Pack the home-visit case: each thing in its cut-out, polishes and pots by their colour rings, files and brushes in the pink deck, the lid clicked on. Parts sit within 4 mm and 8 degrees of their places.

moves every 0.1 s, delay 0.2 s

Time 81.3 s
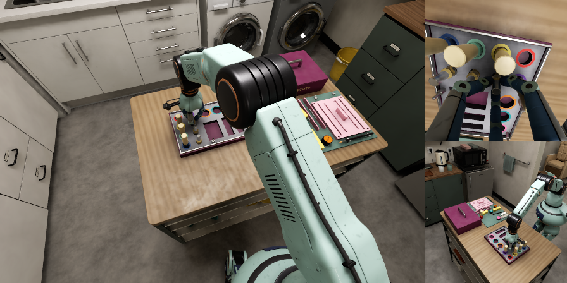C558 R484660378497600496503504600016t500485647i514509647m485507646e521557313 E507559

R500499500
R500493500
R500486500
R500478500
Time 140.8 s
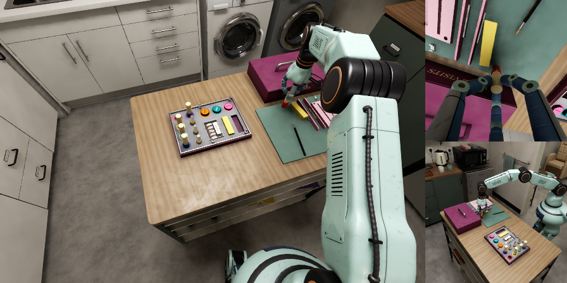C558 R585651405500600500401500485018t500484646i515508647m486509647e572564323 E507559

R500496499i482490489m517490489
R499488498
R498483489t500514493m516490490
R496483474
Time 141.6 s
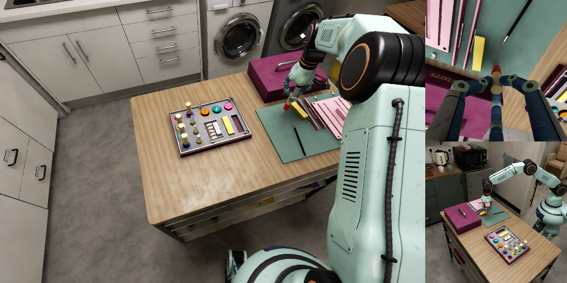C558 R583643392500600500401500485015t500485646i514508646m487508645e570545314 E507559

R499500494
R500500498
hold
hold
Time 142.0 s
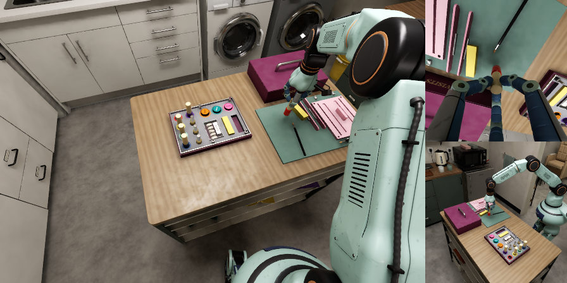C558 R583643388500600500401500485015t500485646i514508646m487508645e570542311 E507559

hold
B499502500
B495509500
B491517499
B487524499
R497499499 B487525499
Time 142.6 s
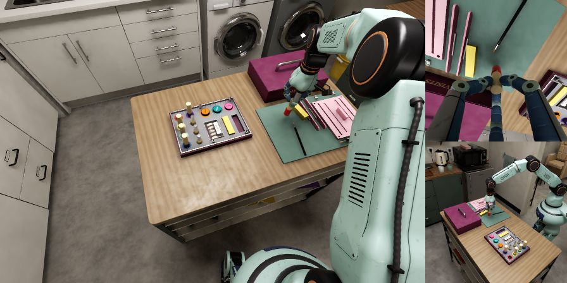C558 R582644387499600499401499485015t500485646i514508646m487508645e568542311 E507559

B489522500
B493514500
Ri482491490m516489490
hold
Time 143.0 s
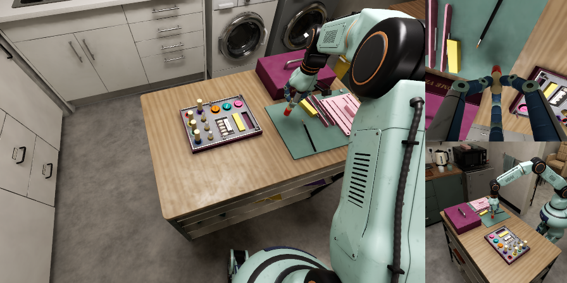C558 R583643388500600500401500485015t500485646i514508646m487508645e570542312 E507559

hold
hold
hold
hold
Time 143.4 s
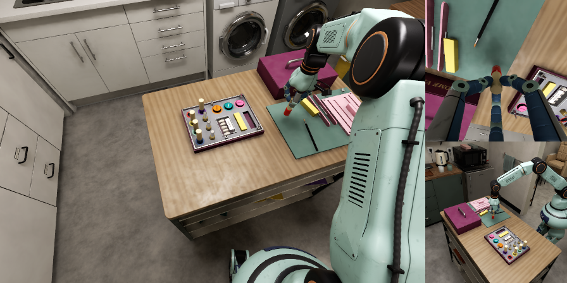C558 R582643388500600500401499485015t500485646i514508646m487508646e570542311 E507559

hold
R500492500
R498482500
R494470500
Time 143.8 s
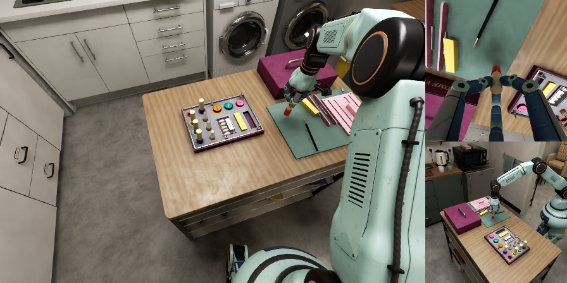C558 R582643387500600499401500485015t500485646i514508646m487508646e570542311 E507559

R488462500500501500500
R478459501500502500500
R469461502500503500500
R462467502499504500500
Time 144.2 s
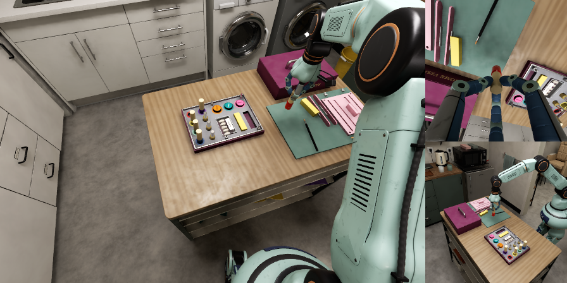C558 R578629388500600500401500486015t500485646i514508646m487508646e566535307 E507559

R458473502499504500500
R454478502500504500500
R451483502500505500500
R450488502500505501500
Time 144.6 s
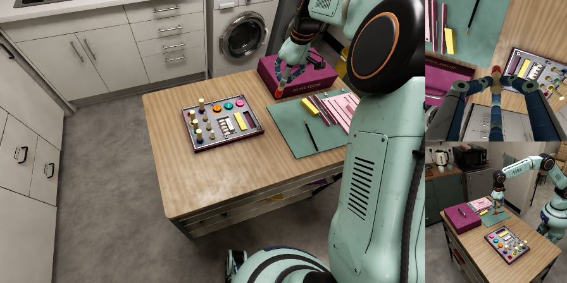C558 R564616388500600500400500491015t500485646i514508646m487508646e561532305 E507559

R449492502500505501500
R449495502500505500500
R449499502500505500500
R448502502500505501500
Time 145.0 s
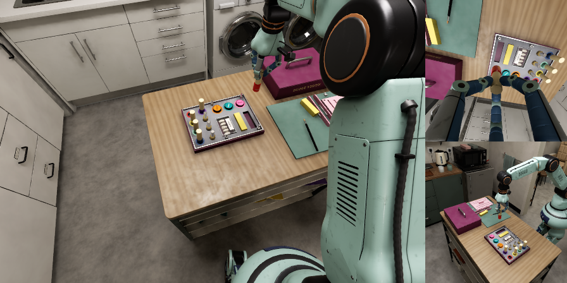C558 R539610389500600500400500500015t500485646i514508646m487508646e549533305 E507559

R449506502500505501500
R449509502500505500500
R449513502500505500500
R452518502500505501500
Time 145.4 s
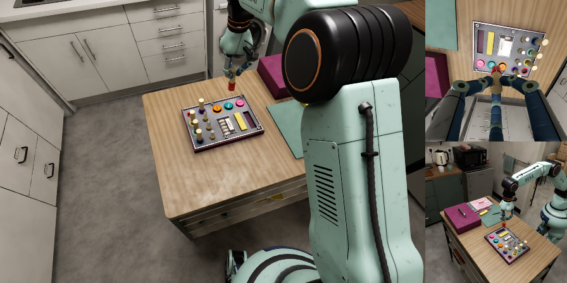C558 R519611390500600500400500506015t500485646i514508646m487508646e541537307 E507559

R454523502500505501500
R457528502500504500500
R462533501500503500500
R469539501500503501500
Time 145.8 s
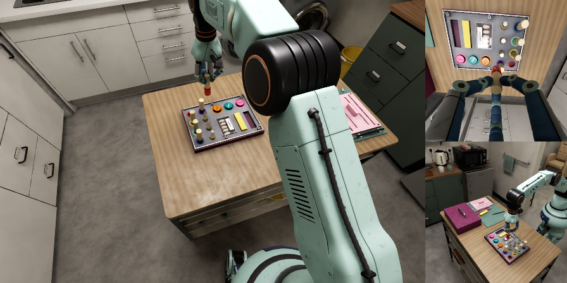C558 R495620390501600499401501515015t500485646i514508646m487508646e526552312 E507559

R476542501501503501500
R486537501
R494530500500501500500
R498519500
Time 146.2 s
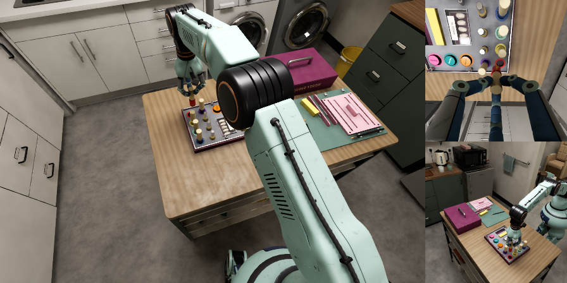C558 R483635391501600499402501519015t500485646i514508646m487508646e521561314 E507559

R500511500
hold
hold
hold
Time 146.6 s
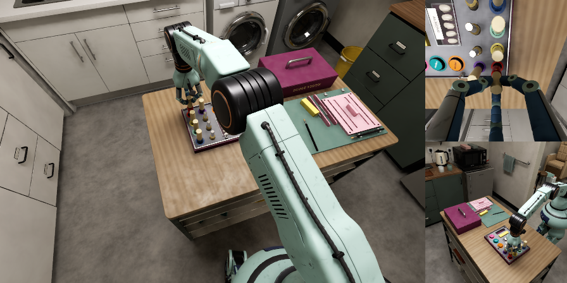C558 R481645391501600499402501520015t500485646i514508646m487508646e519566315 E507559

hold
hold
R498501500
R498503499
R499504499
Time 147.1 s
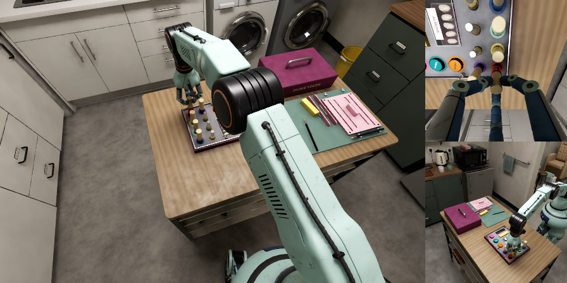C558 R481645391501600499402501520015t500485646i514508646m487508646e519566315 E507559

R499504499
R499504500
R500503500
R500503500
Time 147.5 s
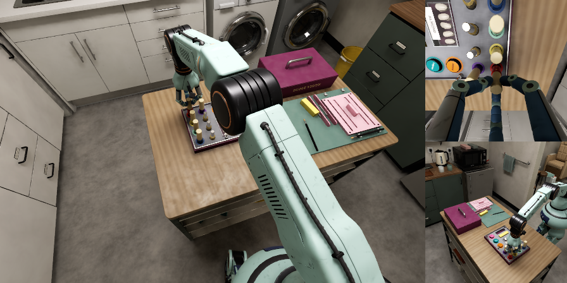C558 R481647391501600499402501520015t500485646i514508646m487508646e519566315 E507559

R500503500
R500504500
R500505500
R500508500
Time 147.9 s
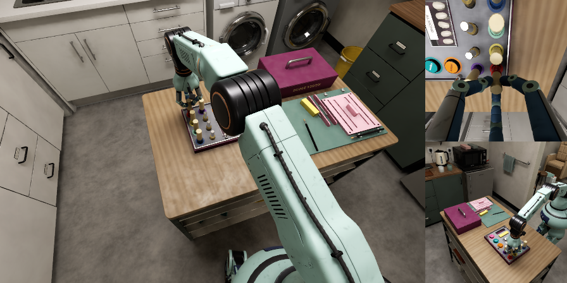C558 R481648391501600499402501520015t500485646i514508646m487508646e519567316 E507559

R500510500
hold
R500502500
hold
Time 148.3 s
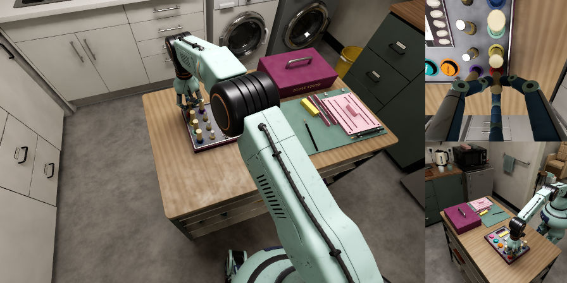C558 R481652390501600499402501520015t500485646i514508646m487508646e519569316 E507559

hold
Rt500511495i487492493m512491493
Rt500504498i495497498m504497498
Rt500499500i501501500m499501500
Rt500497500i503502500m497502500
Rt500495500i504502500m496502500
Rt500492500i506503500m494503500
Rt500494500
Ri503502500
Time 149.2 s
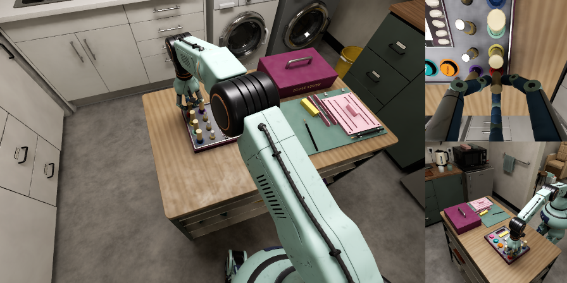C558 R481652390501600499402501520024t500481646i517510646m483510646e519568316 E507559

R501499500
R500493500
R500485500
R502475497
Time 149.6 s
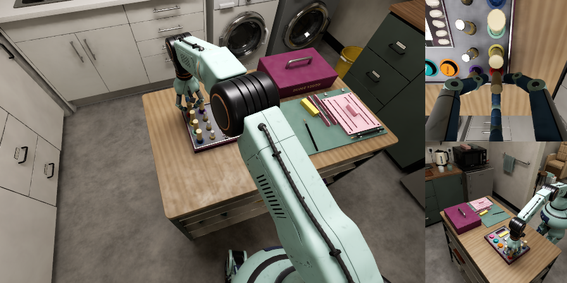C558 R481651390501600499402501520033t500476646i521512646m479512646e519568316 E507559

R504469491
R510473479
R515482470500500500500
R515490470m500500501
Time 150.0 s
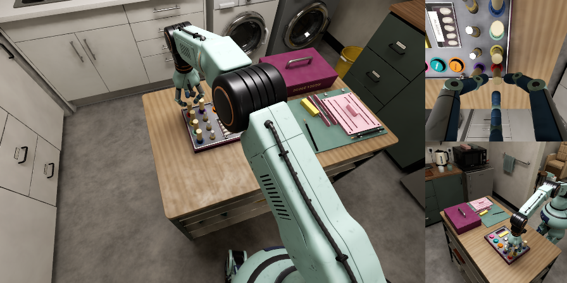C558 R482640388500600499402501520033t500476646i521512646m479512646e521555312 E507559

R512496476
R507499486
R503500494
R501500498
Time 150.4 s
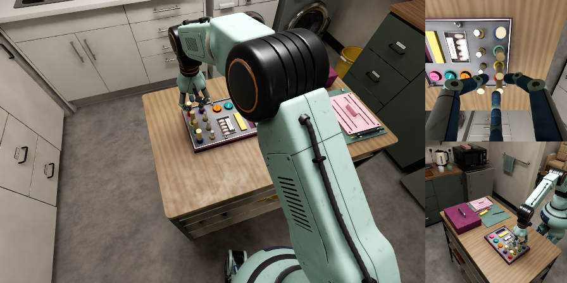C558 R488637376500600500402500520033t500476646i521512646m479512647e525541305 E507559

hold
hold
hold
B500499502
B501496507
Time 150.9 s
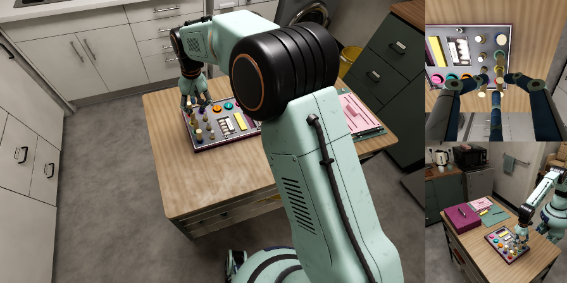C558 R489637375500600499402501520033t500476646i521512646m479512647e525541305 E507559

B501491514
B501486522
B502481529
R501500499 B503478535
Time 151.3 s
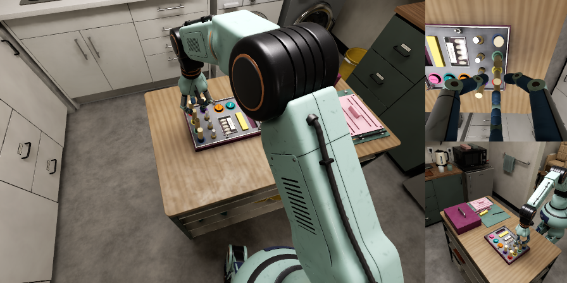C558 R489637375501600499402501520033t500476646i521512646m479512647e526541304 E507559

R501500500 B503475541
B504472546
B504468551
B505466554
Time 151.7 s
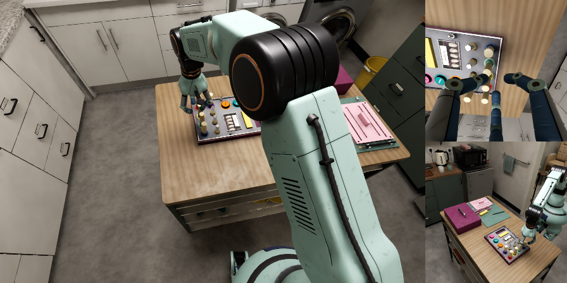C558 R489637375501600499402501520033t500476646i521512646m479512647e525541305 E507559

B505465556
B505465558
B505464558
B505464559
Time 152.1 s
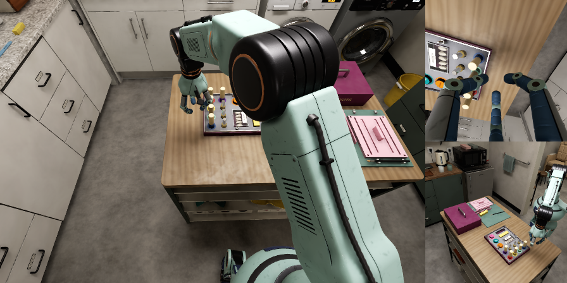C558 R489637375501600499402501520033t500476646i521512646m479512647e525541305 E507559

B505464558
B505466556
B505468551
B504471547
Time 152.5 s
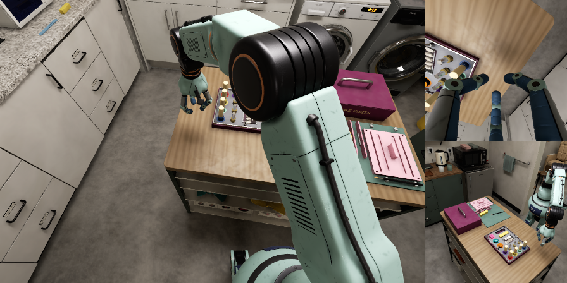C558 R489637375501600500402501520033t500476646i521512646m479512647e525541305 E507559

B503474542
B503477537
B502481530
B502485524
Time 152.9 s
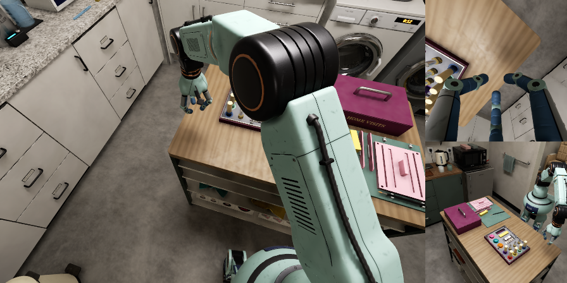C558 R489637375501600500402501520033t500476646i521512646m479512647e525541305 E507559

B501490517
B500495509
hold
hold
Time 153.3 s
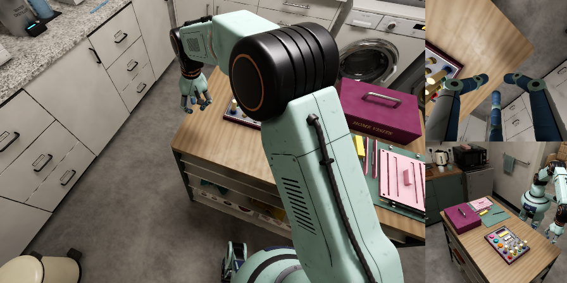C558 R489637375500600499402501520033t500476646i521512646m479512647e525541304 E507559

hold
hold
hold
hold
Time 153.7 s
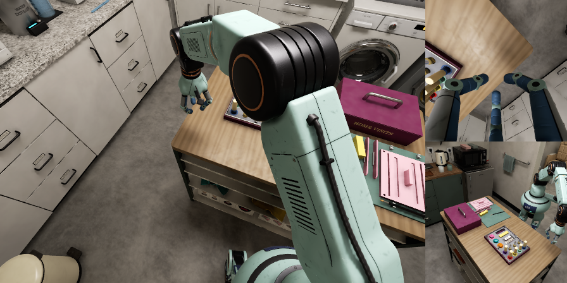C558 R489637375500600499402501520033t500476646i521512646m479512647e525541304 E507559

hold
E493497
E471488
E438474
E407461
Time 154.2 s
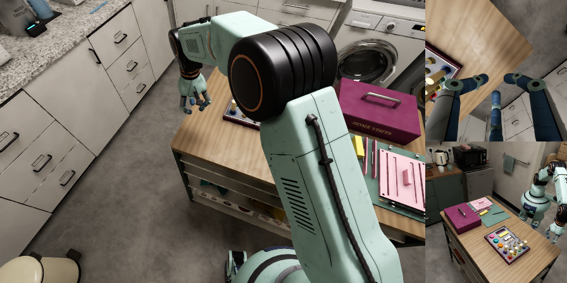C557 R484637374501600499401501516033t500476646i521512646m479512647e523541305 E505558

E386453
E382451
E397457
E429470
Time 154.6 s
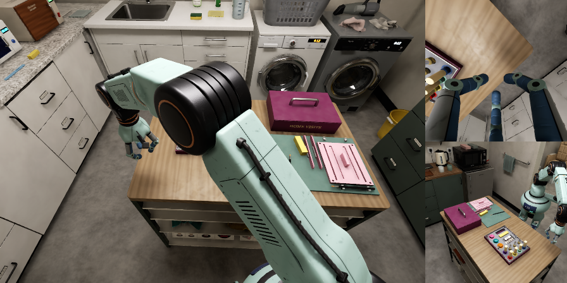C547 R427640348501600500404501473033t500476646i521512646m479512647e492544303 E480547

hold
hold
hold
hold
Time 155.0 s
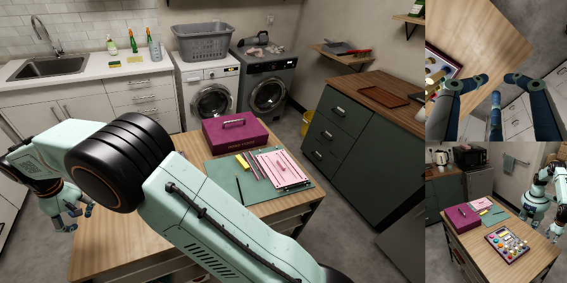C541 R401642325501600500413501450033t500476646i521512646m479512647e475546296 E466541

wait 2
R501500500m502499500
R508500502t500504501i497498501m504498500
R518500506
R530500510500501500500t500502500i499499500m501499499
